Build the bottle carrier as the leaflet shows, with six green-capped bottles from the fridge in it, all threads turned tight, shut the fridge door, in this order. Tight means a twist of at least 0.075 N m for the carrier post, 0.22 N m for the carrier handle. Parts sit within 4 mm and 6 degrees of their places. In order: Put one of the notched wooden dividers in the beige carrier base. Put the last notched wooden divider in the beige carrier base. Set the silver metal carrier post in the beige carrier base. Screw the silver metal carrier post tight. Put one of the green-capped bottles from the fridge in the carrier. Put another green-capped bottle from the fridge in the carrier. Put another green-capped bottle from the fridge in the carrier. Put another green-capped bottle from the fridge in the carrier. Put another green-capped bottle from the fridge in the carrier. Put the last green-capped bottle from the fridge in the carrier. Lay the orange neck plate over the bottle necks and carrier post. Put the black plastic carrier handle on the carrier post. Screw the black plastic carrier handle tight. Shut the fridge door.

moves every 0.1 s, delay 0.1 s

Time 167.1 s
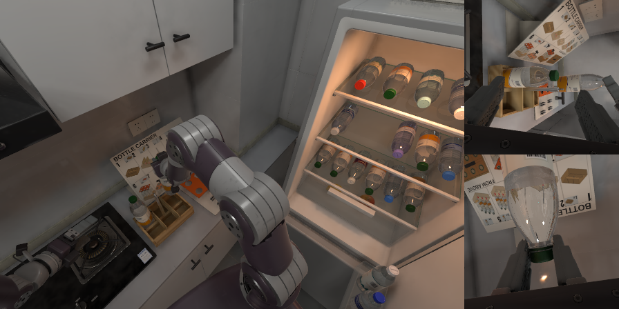C546 R422658396446546570422501438031e479572327 L376673332519543588550418529094e387585264 E464546

R454514490501489501500
R464510491501492500500
R476506493501494500500
R488501495
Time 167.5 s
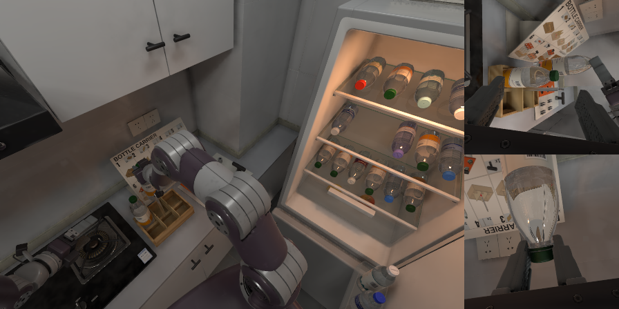C546 R402665393435545561432501427031e470582328 L376673331519543588550418529094e387585264 E464546

hold
hold
R502498500500500501500
hold
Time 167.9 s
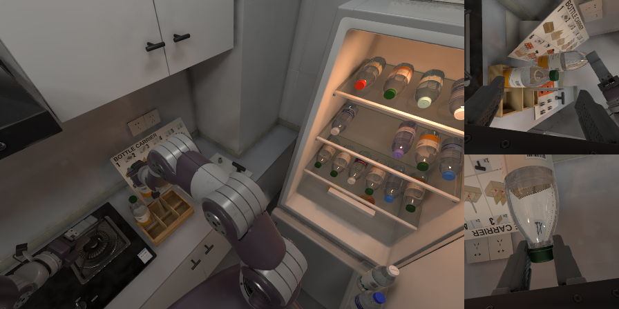C546 R398666392434545560434502425031e468584328 L376673332519542589550418528094e387585264 E464546

hold
hold
hold
hold
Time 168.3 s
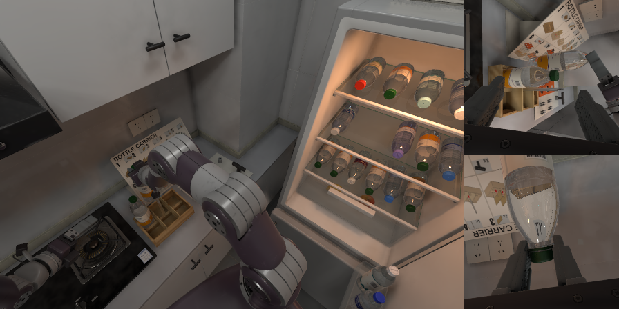C546 R398666392434545560434501425031e468584328 L376673332519542589550418528094e387585264 E464546

R503498500500500501500
hold
hold
hold
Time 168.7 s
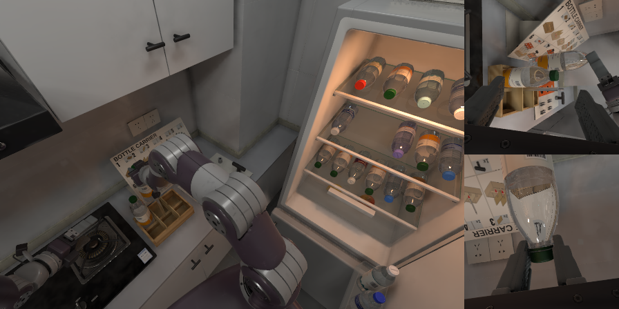C546 R398666392433545559434501425031e469584329 L376673332519542589550418528094e387585264 E464546

hold
R508498492
R515499485501500501500
R518500482501500502500
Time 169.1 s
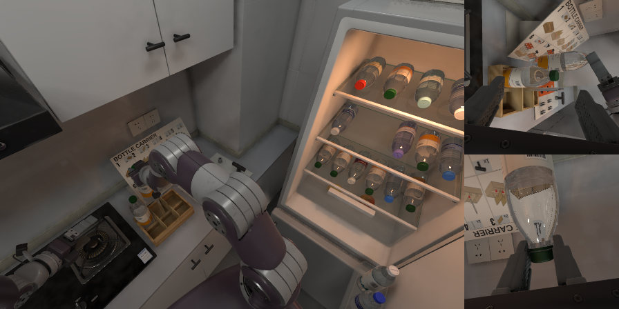C546 R399666391433545560434501425031e469584328 L376673331519542588550418528094e387585264 E464546

R517500482
R515504484501500501500
R512510487501500501500
R508518492
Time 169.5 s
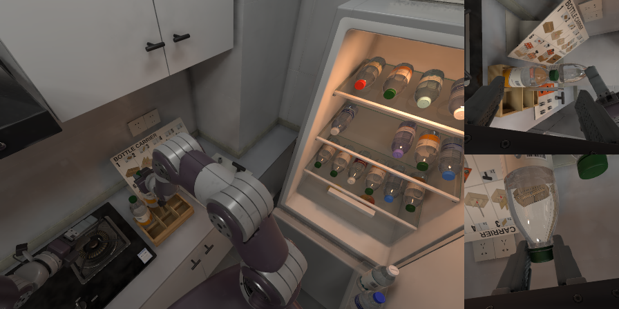C546 R406667384433542560433500425031e470582326 L376673332519542589550418528094e387585265 E464546

R504524497
R502526499
R501525499
R502522499
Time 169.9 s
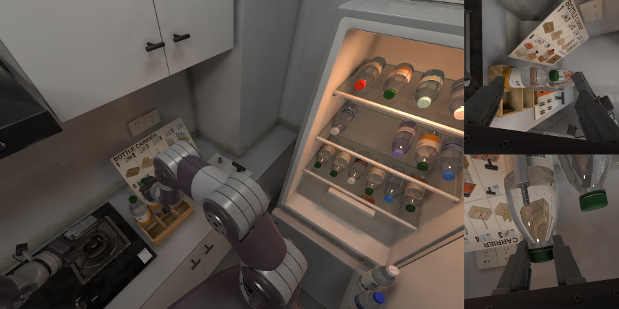C546 R408678382432542561433500425031e468590328 L376673332519543588550418528094e387585264 E464546

R502518499
R502514499
R502511498
R502505499
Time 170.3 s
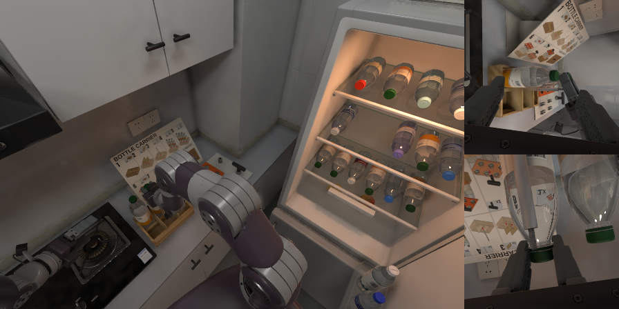C546 R408687382432542560433500425031e466598329 L376673332519543589550418528094e387585264 E464546

R502500499
hold
hold
R501499499500500501521
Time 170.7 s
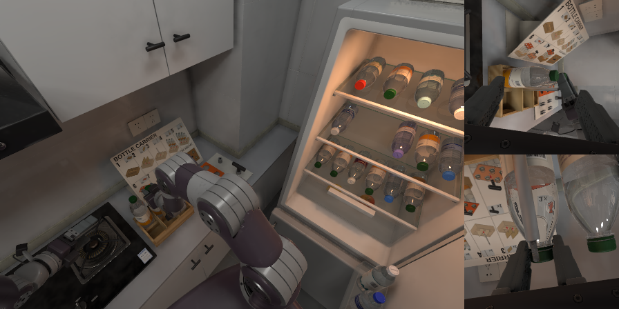C546 R408689382432542560433500425031e466599330 L376673332519542589550418528094e387585264 E464546

hold
hold
hold
R504494498
